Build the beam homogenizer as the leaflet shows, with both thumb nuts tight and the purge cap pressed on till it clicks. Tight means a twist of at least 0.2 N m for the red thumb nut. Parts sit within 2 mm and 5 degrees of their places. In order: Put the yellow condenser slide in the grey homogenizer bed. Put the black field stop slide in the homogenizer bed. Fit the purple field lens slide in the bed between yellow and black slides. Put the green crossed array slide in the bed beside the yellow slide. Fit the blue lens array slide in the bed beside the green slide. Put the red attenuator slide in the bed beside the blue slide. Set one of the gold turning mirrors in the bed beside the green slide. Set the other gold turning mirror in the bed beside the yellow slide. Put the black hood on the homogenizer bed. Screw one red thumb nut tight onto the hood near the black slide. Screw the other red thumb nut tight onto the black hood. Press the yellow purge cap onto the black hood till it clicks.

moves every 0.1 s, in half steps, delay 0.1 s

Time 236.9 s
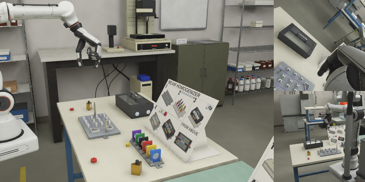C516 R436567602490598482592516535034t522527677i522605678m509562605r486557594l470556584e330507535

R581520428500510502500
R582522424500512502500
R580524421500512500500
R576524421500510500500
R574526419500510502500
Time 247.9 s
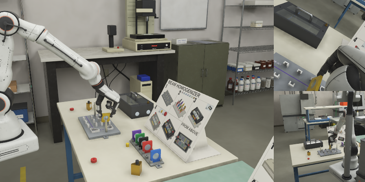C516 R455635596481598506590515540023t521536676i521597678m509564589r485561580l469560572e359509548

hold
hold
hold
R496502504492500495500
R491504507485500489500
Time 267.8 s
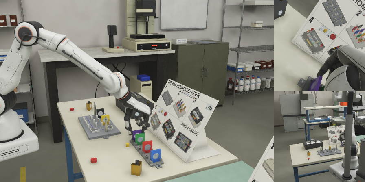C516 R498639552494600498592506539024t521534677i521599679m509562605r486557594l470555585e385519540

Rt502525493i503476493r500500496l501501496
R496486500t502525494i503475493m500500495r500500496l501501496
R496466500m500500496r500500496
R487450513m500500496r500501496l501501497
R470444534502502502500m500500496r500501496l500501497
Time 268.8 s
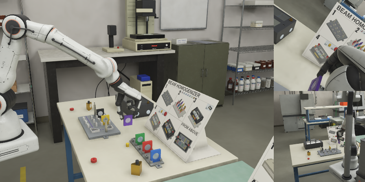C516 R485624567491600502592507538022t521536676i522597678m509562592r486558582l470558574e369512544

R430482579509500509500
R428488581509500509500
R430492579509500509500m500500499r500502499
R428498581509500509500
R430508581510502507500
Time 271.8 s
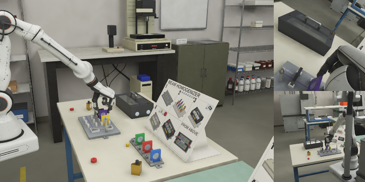C516 R449634609488599507591508540023t522536676i522597678m509564589r486561579l469560572e353508549

hold
hold
hold
hold
R500500498
R502500498
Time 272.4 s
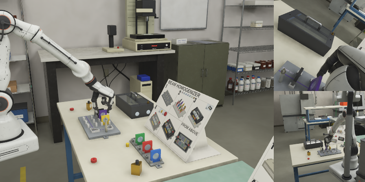C516 R449634609490599506592507540023t522536676i522597678m509564589r486561579l469560572e353508549

hold
hold
R496502502494500496500
R494502506489500491500
R493504508485500491500
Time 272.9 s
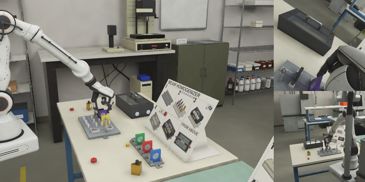C516 R449635609492600503592506539023t522536676i522597678m509564589r486561579l469560572e353508549

R493504508485500491500
R497508508491500491500
R498516504
R500514500498500498500
hold
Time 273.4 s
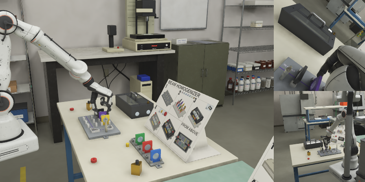C516 R448638610498600494592504539023t521536676i522597678m509564589r486561579l469560572e353508551

hold
Rt502522494i503478494
R500500498t500510498i501490498
Rt500499500i500501500
Rt500499500
Rt500499500i500502500
Rt500498500i500502500
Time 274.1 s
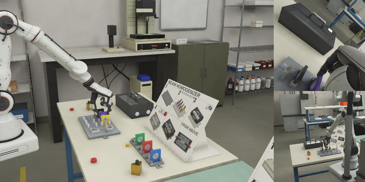C516 R448638611498600494592504539025t521534676i521598678m509564589r486561579l469560572e354508552

Rt500497500i500504500
Rt500495500i500505500m500498507r500498506l501498505
Rm500499508r500498505l500498504
Rt500498500m500499508r500497509l501497508
Rm500500509r500499506l500499505
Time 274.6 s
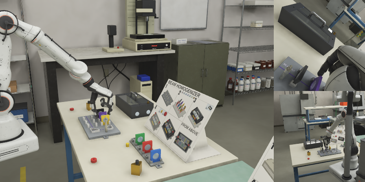C516 R448638610499600494592504539033t521529677i521604678m509562596r486559584l469558576e354508552

R500484498m500500508r499500505l500500505
R500464496500504500500m500500506r500500503l500500502
R509454485500512500500m500500503r500500503l501500502
R522460470502522500500l501500502
R533470454502530500500r500499502l501500502
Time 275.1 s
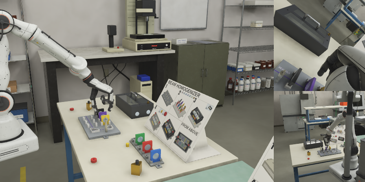C516 R450631608498600494594503533033t521529676i521605678m509562605r486558592l469556582e350507550

R542476447500534500500r500499502l500499502
R546480443500536500500
R546486439500538500500
R544488439500538498500l501500500
R544490439498538498500
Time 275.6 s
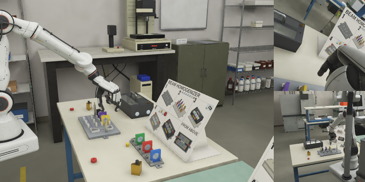C516 R461626594496600497600504501033t521529676i521605678m509562605r486557594l469555585e351507549

R546492439498538498500
R546494441498536498500
R544494439498538498500
R544494441498538498500
R544496441498536498500
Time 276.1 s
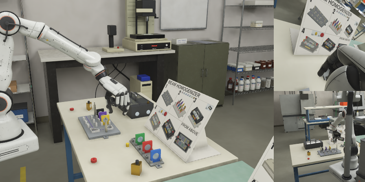C516 R472624579496600499595503469033t521529676i521605678m509562605r486557594l470556584e358509550

R544498439498536496500
R544500439498536496500
R544500441498538498500
R546502441498538498500
R546504441498536498500
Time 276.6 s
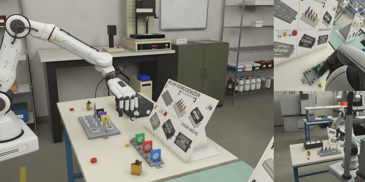C516 R486623562498600501576502435033t521529676i521605678m509562605r486557594l470556584e369512552

R544506439498538498500
R542508441498538498500
R542512443498536498500
R540518447498534498500
R529526460496526498500
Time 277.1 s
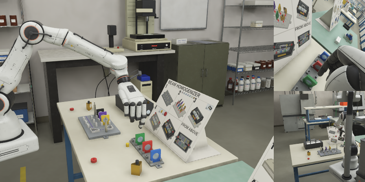C516 R498626546499600501549502413033t521529676i521605678m509562605r486557594l470556584e384519552

R516532477498516498500
R505524490498510498500
R500508496
hold
hold
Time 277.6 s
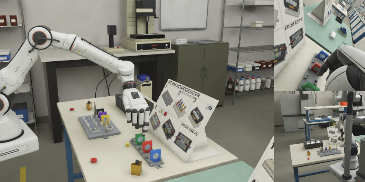C516 R502632541500600500538500408033t521529676i521605678m509562605r486557594l470556584e392524552

hold
hold
hold
R496498502
hold
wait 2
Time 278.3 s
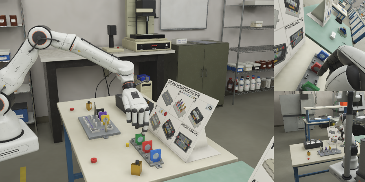C516 R502632542500600500539500408033t521529676i521605678m509562605r486557594l470556584e392524553

R498510498t500504500i500496500
R498524498t500509500i500490500
R498532498t500512500i500488500
R500526498t500511500i500487500
R498516498t500510500i500494500
Rt500502500i500494500
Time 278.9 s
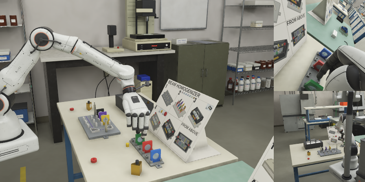C516 R502638541500600500539500408016t521540677i522593678m509562605r486557594l470556584e394526553

Rt500503500i500496500
Rt500500499i500497499
Rt500501500i500497500
Rt500504500i501495500
Rt500503500
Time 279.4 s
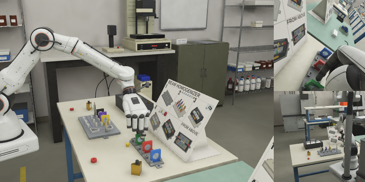C516 R502638541500600500539500408008t522545676i522586678m509562605r486557594l470556584e394526553

Rt500504500i501494500
Rt500504500i501495500
Ri500495500
Rt499504500i500494500
Rt499500500i500497500
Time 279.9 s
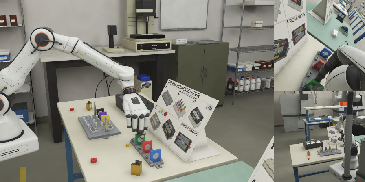C516 R502638541500600500539500408000t522550676i523579679m509562605r486557594l470556584e394526553

Rt500504499i501495498m500500498r500500498l500500499
Rt501505498m500499495r500500496l500500496
R496494500t501508498i501494498r500500496
R496478500m500500495r500500496l501501496
R490462501t500506499i501493498m500500495r500500496l501501496
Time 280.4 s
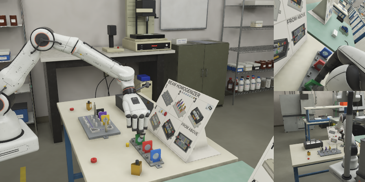C516 R502638541500600500539500408000t521551676i523577678m509561602r486557591l470556582e394526553

R468458506502500500500r500500496
R439464510502500502500m500501496r500501497l500501497
R417468516504500502500
R404474521504500504500r499502498
R398478527504502504500
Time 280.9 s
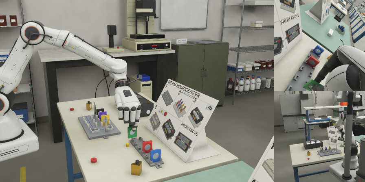C516 R490629544500600502539502408000t521551677i523577679m509562595r486558585l470557577e382518552

R398482531506502506500
R397484535506500506500
R399486537505500508500
R403488545507502509500
R406488551507502509500
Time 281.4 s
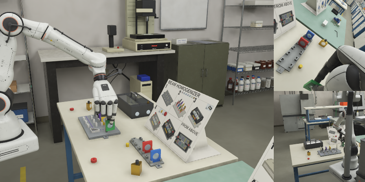C516 R463624553497600506538507408000t521551677i523577679m509563595r486559584l470558576e361509549

R412490560507502509500
R419494568509500511500
R432500579511500511500
R450504587511502511500
R476514586509502511500
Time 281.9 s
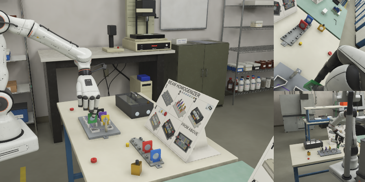C516 R441622568492599512536514408000t521551677i523577679m509563595r486559584l470558576e348507547

R496526580509500509500
R504536552508500507500
R506534523
R504520504
R502506500t502506498i501494498
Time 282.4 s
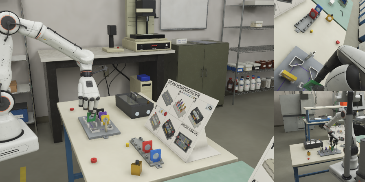C516 R437629587487598518534521408000t521551677i523577679m509563595r486559584l470558576e356509553

hold
hold
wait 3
R500498498
hold
hold
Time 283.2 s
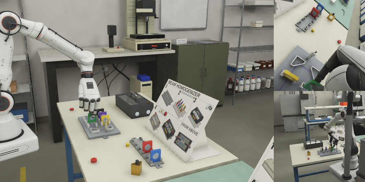C516 R438630587486597519534522409000t522551676i523577679m509563595r486559584l470558576e356509554

hold
R500504500498504504500
R500508500498508506500
R502508498
R500506496
R500502496
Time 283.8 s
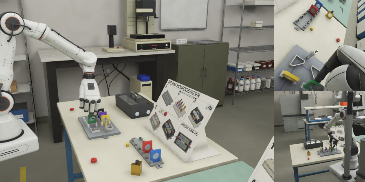C516 R438632587485597518530522407000t522551676i523577679m509563595r486559584l470558576e359509555

R502500494
hold
R504500498
R502500502496500500500
R500502504494498498500
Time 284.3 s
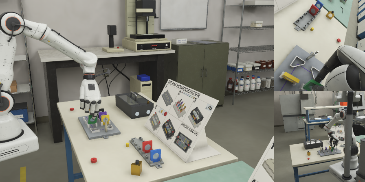C516 R439632587485597518530522407000t522551676i523577679m509563595r486559584l470558576e359510555

R496502504494494494500
R494502504495490492500
R491500507491494489500
R489502509487500487500
R492502505491502491500
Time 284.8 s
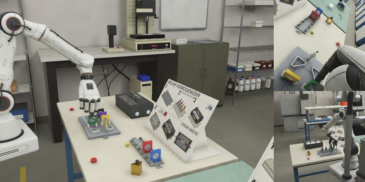C516 R438633588491599510536512408000t522551676i523577679m509563594r486559584l470558576e358510557

hold
R500498498500500500500
R500498498
R498500500498500498500
R492504505491498491500
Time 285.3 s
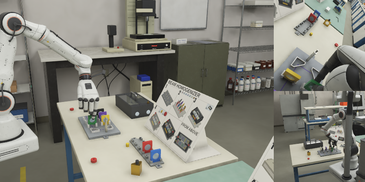C516 R437633588494600507536508407000t522551676i523577679m509563594r486559584l470558576e358510558

R487508509483498485500
R491514507487498489500
R496518504
R498514500
R500504498
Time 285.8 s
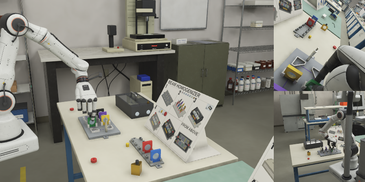C516 R436637590501600497537497407000t522551676i523577678m509563595r486559584l470558576e359511562

hold
hold
Rt500504499i500495499
Rt500501500i500498500
Rt500499500i500501500
Rt500499500
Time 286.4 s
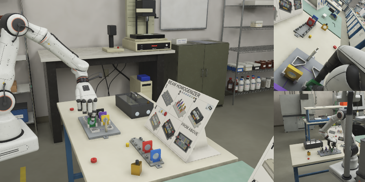C516 R436637590501600498537497407000t522550677i523577679m509562594r486559584l470558576e360511562

Rt500498500i500502500
Rt501498500i500503500
Rt500495500i499507500m500500502r500500501l500500501
Rt500496500i499507499m500498505r500500503l500499502
Rt500499500m500499507
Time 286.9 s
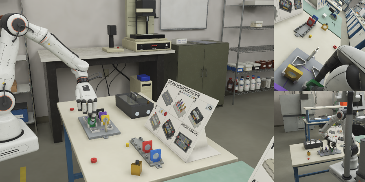C516 R436637590501600498537498407003t522547677i523581679m509563595r486559584l469558576e360511562

Rm500500507r500500503l500500502
R498496498t500502500m500500503r500500503l500500502
R498476498m499500503l500500502
R502458494m499500503r500500503l501500502
R512454471r500500503l501500502
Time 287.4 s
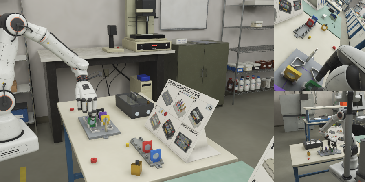C516 R436635590501600498538498407006t522547677i522586678m509561603r486558589l469557580e359511561

R526462446r500500503l501500502
R542472423r500499502l500500502
R552480412r500499502l500499502
R561486406
R565492408l501499501
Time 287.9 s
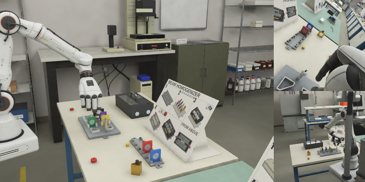C516 R446626572500600499538499407006t522547677i522586678m509562606r486558593l469556583e355508553

R567494411l501499501
R570496413498500498500
R572498415
R576498415
R576500419
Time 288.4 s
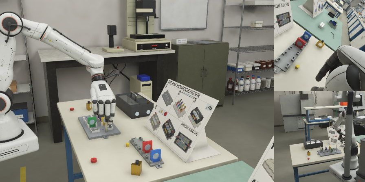C516 R465625548499600500538500407005t522547677i522586678m509562606r486557594l470555585e361510550

R578500421498500496500
R578502421
R580504423500500498500i501500500
R584506426
R584506426
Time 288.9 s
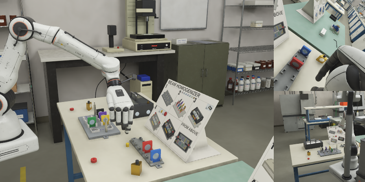C516 R487625527499600501538501407005t522547677i523586678m509562606r486557594l470555585e376514547

R583508430
R585510432
R585514436498498496500i499500500
R581520440
R561528454
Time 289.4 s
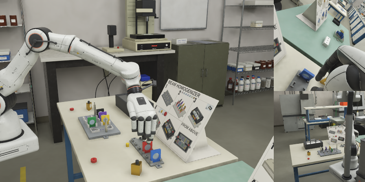C516 R510628508499600501539501408005t522547677i523586678m508562606r486557594l470555585e395526541

R540534473
R519536489
R504536498
R500522502
hold
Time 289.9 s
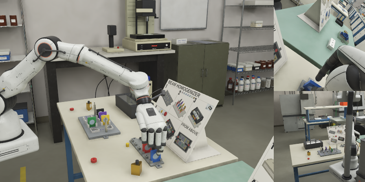C516 R518638502500600500539500408005t522547677i523586678m508562606r486557594l470555585e405535538

hold
R496498502500500500500
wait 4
R496496502
hold
R496496502
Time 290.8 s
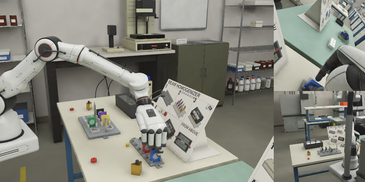C516 R518638502500600500539500408005t522547677i523586678m508562606r486557594l470555585e405535538

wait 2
Rt500503500i500498500
Rt500505500i501496500
hold
Rt500505500i500496500
Rt500504500i500496500
